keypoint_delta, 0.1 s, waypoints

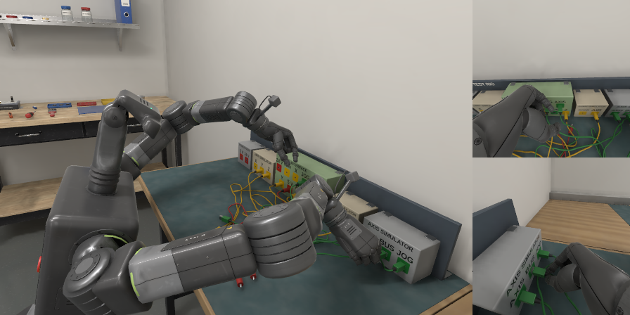R 355 492 620, 52 82 22, 39 0 -92, 0, tips 12 39 124, 16 53 126, 6 44 64, -10 41 57, -21 41 51. L 175 328 861, 39 85 -35, -67 1 -74, 14, tips 15 -26 125, 15 -67 125, 6 -43 74, -10 -40 66, -21 -39 60. Base. Camera 531, 1 35 94, 100 -2 0

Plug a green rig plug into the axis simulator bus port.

R511500508499498504499499504t507529487i506469484m500501499r499501499l500500499 L502500501495501496501502503t500500500i500499500m500500500l500500499
